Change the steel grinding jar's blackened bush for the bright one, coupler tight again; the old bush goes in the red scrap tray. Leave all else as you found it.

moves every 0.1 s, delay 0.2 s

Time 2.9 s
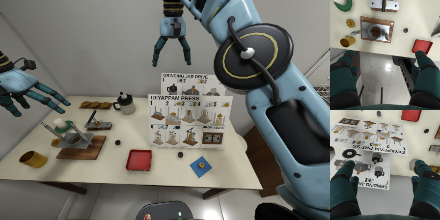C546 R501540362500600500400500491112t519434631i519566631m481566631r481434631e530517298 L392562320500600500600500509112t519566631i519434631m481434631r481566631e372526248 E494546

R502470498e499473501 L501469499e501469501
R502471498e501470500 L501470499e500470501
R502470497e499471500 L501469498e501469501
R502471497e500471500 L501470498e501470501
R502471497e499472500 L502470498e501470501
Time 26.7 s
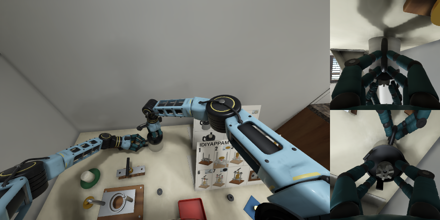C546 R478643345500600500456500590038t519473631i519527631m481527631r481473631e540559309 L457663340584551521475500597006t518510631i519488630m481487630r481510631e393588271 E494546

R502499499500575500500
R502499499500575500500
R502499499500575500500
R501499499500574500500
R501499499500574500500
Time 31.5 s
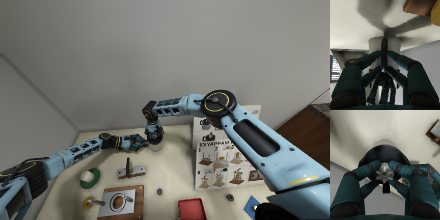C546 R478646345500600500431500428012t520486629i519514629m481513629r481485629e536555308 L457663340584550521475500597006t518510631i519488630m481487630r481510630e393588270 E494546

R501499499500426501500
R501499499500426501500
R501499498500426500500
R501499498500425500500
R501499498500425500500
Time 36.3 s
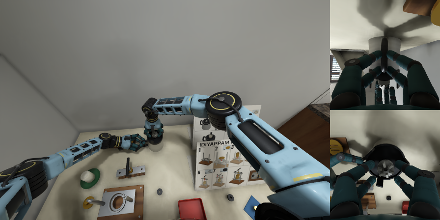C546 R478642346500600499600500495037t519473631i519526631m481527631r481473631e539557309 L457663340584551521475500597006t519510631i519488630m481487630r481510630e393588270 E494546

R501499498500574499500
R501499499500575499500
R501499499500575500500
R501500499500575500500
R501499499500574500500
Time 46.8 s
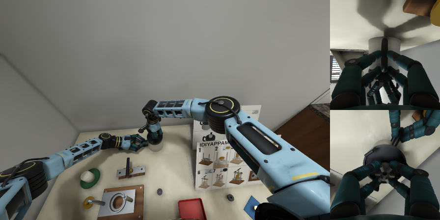C546 R478645345500600500432500574014t520486629i519516630m481512629r481487629e540561309 L457663340584550521475500597006t518510631i519488630m481487630r481510630e393588270 E494546

Ri501477489m501483492r501519491
Ri501477489m501483492r501519491
Ri501478489m501483492r501519491
R502498499i501478489m502484492r501518491 Lt500480490i500536474m500534479r500464471
R501489499i502479490m502484493r502518492 L500499499t500493498i500514494m500513495r500486493
R501479498t499511496i502479490m502484493r502518492e503485502 Lt500501500i500499500m500499500r500501500
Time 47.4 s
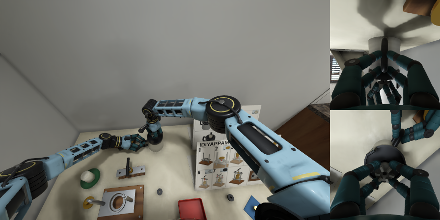C546 R478644345500600500431500572015t519485630i519516630m481512629r481487629e540560309 L457663340584551521475500597006t518510631i519488630m481487630r481510630e393588270 E494546

R502469494500503501500i502479490m502484493r502518492 L499498498t500503500i500497500m500497500r500503500
R505466486500506500500i502479490m502484493r502518491 L498497498t500505500i500496500m500495500r500504500
R510474465500510500500t498513494i502477488m502482491r502521489 L492494496t500514500i500487500m500487500r500513500
R514485444500512500500t498515493i502474486m502479489r502523487 L486488494500502501500t500507500i500493500m500493500r500507500
R518494427499514500500t498517492i502471484m502477487r502526485 L478478491501509504500t500507499i500494500m500495500r500508500
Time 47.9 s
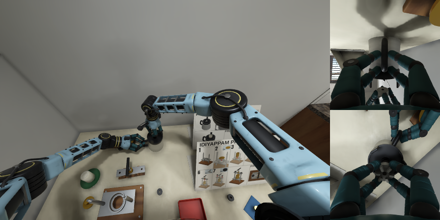C546 R478636344500600501432500574015t519485630i519516630m481513629r481487629e542554310 L457663340584550521475500597013t519514631i519485631m481484631r481513631e393588270 E494546

R520499421499515500500i502471483m502476486r502526485 L472466487501520508500
R519508426499516500500t499517492i502470482m502475486r502526485 L467453483502533513500t500502500
R517519435499516500500i502470482m502475486r502526485 L463443480502544517500
R513536451498516500500i502470482m502475486r502527484 L467437482503551520500
R509551466498516500500t498518492i502470482m502475486r502527484 L477435487504554522500
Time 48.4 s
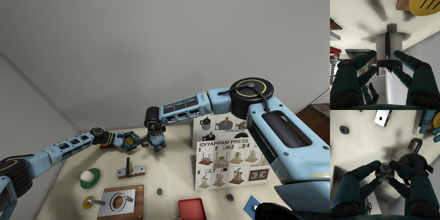C546 R484633319500600502447499585014t519485629i519515629m481512629r481487629e554546311 L448653337582556508492497600032t519524631i519476631m481476631r481524631e386580270 E494546

R506564480499516500500i502470482m502475486r502527484 L497436498507555522500
R504570490500515501500t498517492i502470482m502475486r502527484 L518440508510556521500
R503565495500512501500i502470482m502476486r502527484 L538451517514556518500
R502556498500509501500i502470482m502476486r502527484 L553466520516556515500e567473548
R501545498i502470482m502476486r502527484 L562489518519555512500
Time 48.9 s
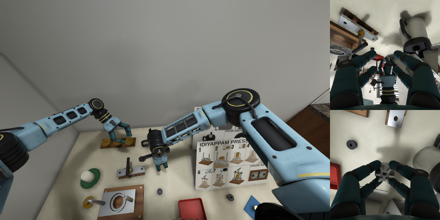C546 R487653306501600500468500595014t519485629i519515629m481512629r481487629e552557311 L441630332552577464560496580032t519524631i519476631m481476631r481524631e390564282 E494546

R501537499501503501500i502470482m502475486r502527484 L566510514521555509500
R501530499i502469482m502475486r502527484 L566527510521553506500
R501526499i502469482m502475486r502527484 L562535508521549504500
R500518499i502469482m502475486r502527484 L552534505517541502500
Ri502470482m502475486r502527484 L540527503514531501500
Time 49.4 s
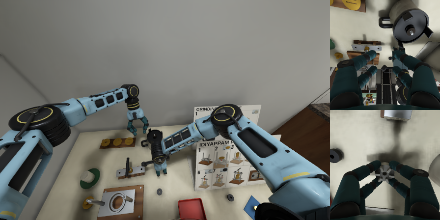C546 R487672305500600500476500597014t519485629i519515629m481512629r481487629e547569308 L462626339508593463599497515032t519524631i519476631m481476631r481524631e416558297 E494546

Ri502470482m502476486r502527485 L525517501509520500500
Rt498512495i503476488m503483492r503519490
Rt498510496i503478489m503485493r503518491
Rt498513495i503475487m503481491r503521489
Rt498516493i503471483m503477487r503525486
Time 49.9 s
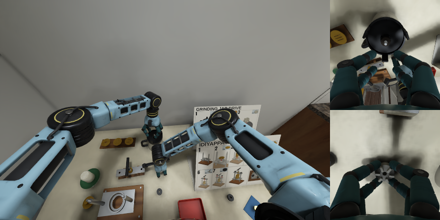C546 R487677305500600500476500597014t519485629i519515629m481512629r481487629e546572307 L476636341494598479596500473032t519524631i519476631m481476631r481524631e429561299 E494546

Rt498519491i502467480m503473484r502529483
Ri502467480m503473484r503529483
Ri502468480m503473484r503529483
Ri502468480m503473484r503529483 L499500499
Ri503468480m503474485r503529483
Ri503468480m503474485r503528483
Ri503468480m503474485r503528483
Ri503468480m503474485r503528483
Ri503468480m503474485r503528483
Ri503468480m503474485r503528483
Rt499510496i502482492m502486493r502515493 L499504499
R501499499t500501500i500501500m500499500r500501500 L499512499
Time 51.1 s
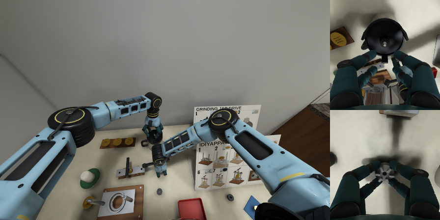C546 R487677305499600500476500597014t519485629i519515629m481512629r481487629e546572307 L477637341494598480596500472032t519524631i519476631m481476631r481524631e429561299 E494546

Rt500498500i500502500m500502500r500498500 L500519499e509508499
R500498499t500496500i500503500m500503500r500496500 L500523500501499500500
R500497499t499492500i500506500m500509500r500491500 L500523500
R500496499t499490501i500508501m500511501r500489501 L500523499
R500490499t499492501r500490501e500490503 L500518498t500495500i500504500m500505500r500495500
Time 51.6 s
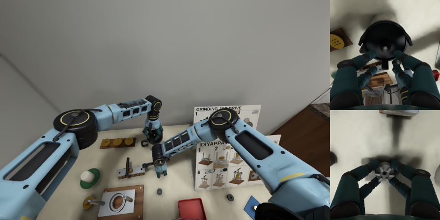C546 R487676305500600500476500597021t520482630i519519630m481515629r481484629e546572307 L477643342494598480596500473032t519524631i519476631m481476631r481524631e431564299 E494546

R500480499t500497501m500505501r500495501e502484505
R504471494500505499500t500502500i500497500m500497500r500503500 Lt500495500i500504500
R510465486500513499500t500506499i500491498m500491498r500510498 L500501499t500495500i500504500m500505500r500496500
R519461474499525498500t500501500i500499500m500499500r500501500 Lt500500499i500504500m500505500r500496500
R528459461499537497500t500503500i500495499m500495499r500504499 Lt500501499i500504500r500496500
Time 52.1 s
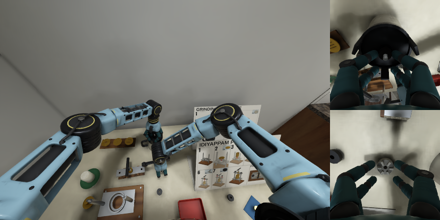C546 R488670304500600501478499598033t519475630i519524631m481523630r481476630e547568308 L477649341495598480596500473024t519519631i519480631m481480631r481520631e433567298 E494546

R535457452498547496500t500499501i500504501m500504501r500496501 Lt500501500i500499500m500505500r500496500
R539456446498552496500i500503501m500504501r500497501 Li500499500m500505500r500496500
R542457446498555496500 Lt500501500r500496500
R545462447498555496500 Lm500505500r500496500
R549473453498556496500 Lm500505500r500496500
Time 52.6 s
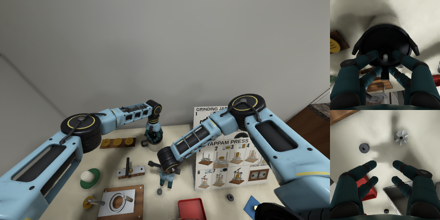C546 R500653288503600498533501594030t519476631i519523631m481523630r481477630e559559310 L477649342495598480596500473024t518520631i519480631m481487631r481514631e433567298 E494546

R554488461497556496500 Lm500505500r500496500
R559505470496556497500 Lm500505500r500501500
R564520478495555498500e585523446 Lt500499500i500503499m500502499r500498499
R568530483495555498500e594526422 Lt500495499i500508498m500506497r500494497
R573533485496555498500e589516404 Lt500494499i500509497m500506497r500492497
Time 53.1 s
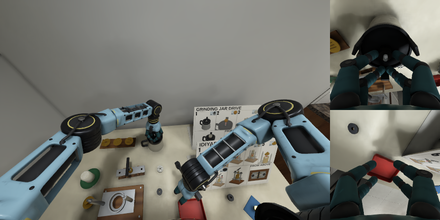C546 R520646272502600492590501544032t519476631i519524631m481524631r481476631e581560304 L477649342495598480596500473025t518521631i519480631m481494631r481510631e433567298 E494546

R578531486497555498500e576495397
R580525487497555499500 Lt500496499i500509498
R581517487497555500500 L499495498t500496498i500510497m500507497r500493497
R582510487497555501500 L499486499t500495499i500511497r500492497
R583505486498555501500 L499479499t500494498i500511496m500508496r500491496
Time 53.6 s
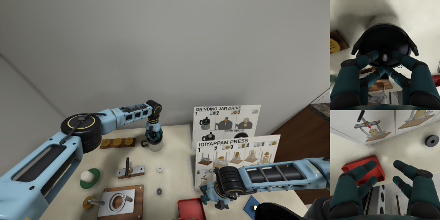C546 R549658267494599487595502469032t519476631i519524631m481524631r481476631e613563268 L476649342494598480596500473020t518519631i519482631m481495630r481508630e433567298 E494546

R584502486498555501500e501453427 L499474499i500511496m500509496
R582501486498553501500 L499477499r500491496
R579501487498551501500 L499484499t500493498i500513496m500510495r500489496
R569501489499544501500
R555500492500536501500
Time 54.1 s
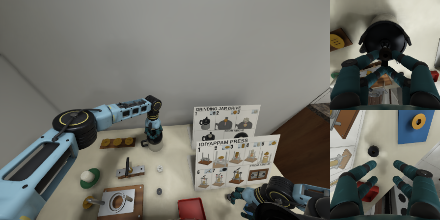C546 R582661261482598491547501412032t519476631i519524631m481524631r481476631e619545234 L476641342495598481596500473019t518518630i519483631m481496630r481507630e430564299 E494546

R537499494500525500500
R520499496
hold
hold
hold
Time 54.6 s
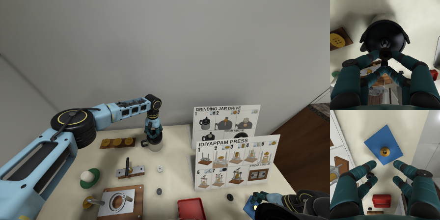C546 R599661258479598498508500400032t519476631i519524631m481524631r481476631e617538226 L476640342494598480596500473019t518519631i519484631m481495630r481507630e429563299 E494546

hold
hold
hold
R498500499
R497500499
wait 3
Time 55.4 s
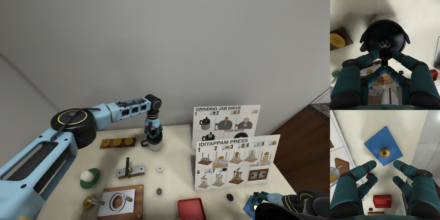C546 R600661258479598498508500400032t519476631i519524631m481524631r481476631e617538226 L476640342494598480596500473019t518519631i519484631m481495630r481507630e429563299 E494546

R499507499 L500493496500504500500
R499516499 L503487492500510500500
R499523499 L509484483500524500500
R499525499 L515484473500538500500e499486502
R500524499 L520485464500550500500e502484503
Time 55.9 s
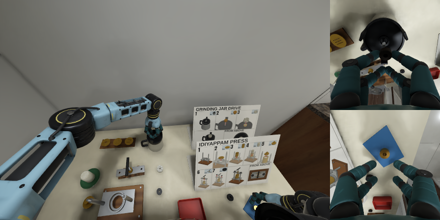C546 R599664258479598498508500400032t519476631i519524631m481524631r481476631e618540228 L477638341493598481594500467019t518519631i519484631m481495630r481507630e429562299 E494546

R500521499t500505500i500495500m500496500r500504500e504513525 L523486458500558500500e505484503
R500514499 L524490455499562500500e507486502
R499507499t500505500i500495500m500496500r500504500 L524495454499563500500
Rt500505500i500495500m500496500r500504500 L524504454499563500500
Rt500505500i500495500m500496500r500504500 L524513454500563500500
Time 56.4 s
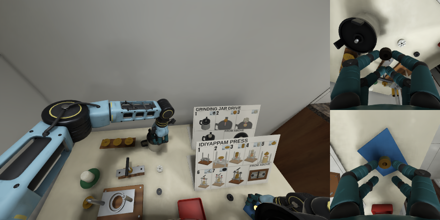C546 R599673258479598498508500400024t519480631i519520631m481521631r481479631e619546237 L485633327482598491549501413019t518519631i519484631m481495630r481507630e429556300 E494546

Rt500499500i500501500m500496500r500504500 L524522454500563500500e517505500
Rt500499500m500496501r500504501 L524528454500563500500e522505500
Ri500500499m500496500r500504500 L524532454499563500500
Rm500496500r500505500 L524534454499564500500
Rm500495500r500505500 L523533454499564500500
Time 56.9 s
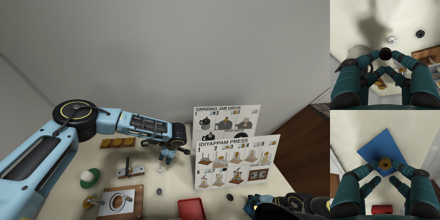C546 R599673258479598498508500400023t519481631i519520631m481516631r481484631e620546238 L495640309480598509463501407019t518519631i519484631m481495630r481507630e434555300 E494546

Rm500495500r500505500 L523531454499563500500e525508496
Rm500495500r500505500 L523527455500563499500e520514495
Rm500495500r500505500 L523522455500563499500e513525493
Rm500495500r500505500 L523516455499563499500e504533492
Rt500502500m500499500r500501500 L523510455499563500500e502531492
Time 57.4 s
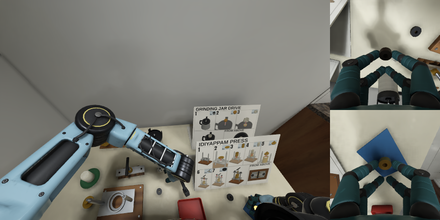C546 R599673259479598498508500400022t519481631i519519631m481509631r481491631e619546238 L505653291493598520404500470019t518519631i519484631m481495630r481507630e444560299 E494546

Rt500505498i500494498m500495497r500505497 L523506456500563499500e501530491
Rt500508497i500489497m500491495r500509495 L523504456500563499500e502529490
Rt500509497i500487496m500488494r500512494 L523504457500563499500e504525490
L523504457500563499500e506524489
R499494499i500487496 L522503459500561499500e505526487
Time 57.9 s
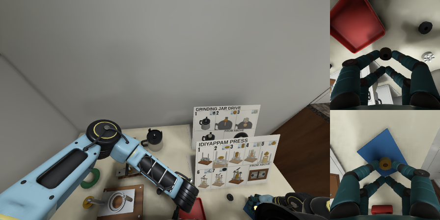C546 R599673259479598498508500400019t519483631i519518631m481506630r481494630e619546238 L515657274511598517417500555019t518519631i519484631m481495630r481507630e445572296 E494546

R499489499 L521503462500556499500e506526486
R499486499 L517502469500546500500e506522487
R499486499 L512502476500535500500e505518489
R498489499 L507501485500521499500
L503500492500511499500
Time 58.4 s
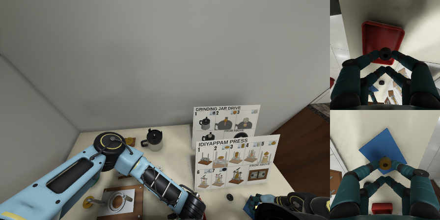C546 R599670259479598498508500400018t519484631i519518631m481506630r481495630e619545236 L523658259520598504479500598019t518519631i519484631m481495630r481507630e447582291 E494546

hold
hold
hold
hold
hold
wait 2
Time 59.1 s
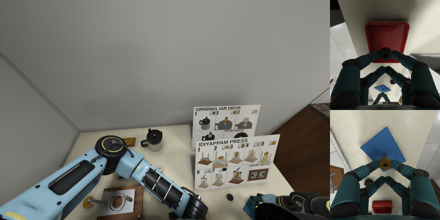C545 R599668259479598498508500400018t519484631i519518631m481506630r481495630e619543234 L525659256521598501493500600019t518519631i519484631m481495630r481507630e448585290 E494546

hold
R498489503500501500500 L498507501
R496478508 L497515502
R492464520500504500500 L497522503e496514492
R487454533500506500500 L497524502e494520488
R483445543500508500500 L497525501e495520487
R481440549500509500500 L498524500
R480438552500509500500 L498522500
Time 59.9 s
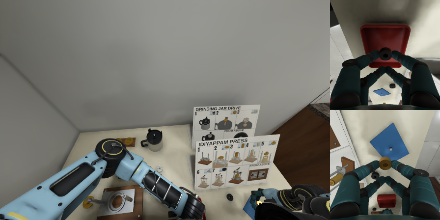C545 R597659264479598499504500400018t519484631i519518631m481506630r481495630e617538229 L524664257521598501493500600019t518519631i519484631m481495630r481507630e447588288 E494546

R480437553500509500500 L499519500t500495498i500510496m500508496r500492496e499513490
R480436553500509500500 L499513499t500498500i500503499m500503499r500497499
R480436553500510500500 Lt500501500i500499500m500499500r500501500
R479436553500510501500e506513513 Lt500503500i500497500m500497500r500503500
R478437552500510501500 Lt500505500i500495500m500495500r500505500
